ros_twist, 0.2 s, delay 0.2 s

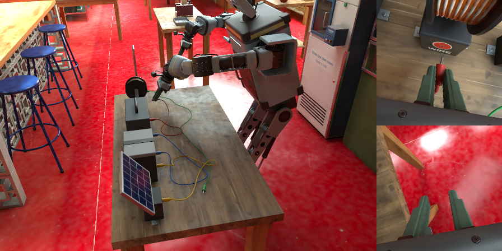R 376 -460 168, 43 -6 -90, -15 -99 -1, 30. L 591 -56 79, 54 0 -84, 0 -100 0, 13. Base. Camera 705 1582 903, -15 -84 -53, -98 20 -3

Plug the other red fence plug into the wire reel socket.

right_twist: {linear: {x: 0.000, y: 0.000, z: 0.000}, angular: {x: 0.00, y: 0.00, z: 0.00}}
right_gripper: {position: 0.030}
left_twist: {linear: {x: 0.040, y: -0.001, z: -0.005}, angular: {x: 0.00, y: 0.00, z: 0.00}}
left_gripper: {position: 0.000}
cmd_vel: {linear: {x: 0.000, y: 0.000}, angular: {z: 0.00}}
